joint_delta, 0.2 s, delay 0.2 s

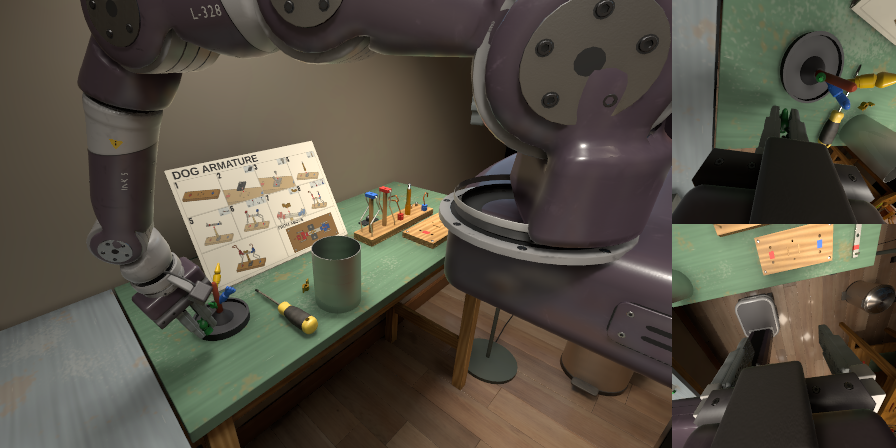R joints 26 7 11 122 0 39 -26, 331 -323 350, 0 0 -100, 0 -100 0, 94. L joints 28 71 8 77 35 33 -51, 484 334 68, 9 -31 -95, 12 -94 32, 14. Torso joints 890. Base. Camera -14 450 466, 68 -59 -43, -67 -74 -4

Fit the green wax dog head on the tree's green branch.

L490509484493501505684486 B500500500
